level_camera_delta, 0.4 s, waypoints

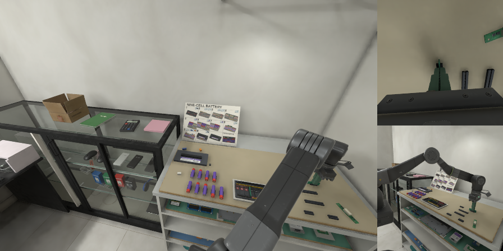R 679 667 545, 0 100 0, -21 0 -98, 1. Base. Camera 1552, 0 50 87, 100 0 0

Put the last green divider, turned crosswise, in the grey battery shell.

R490479497500494500499 B500500500
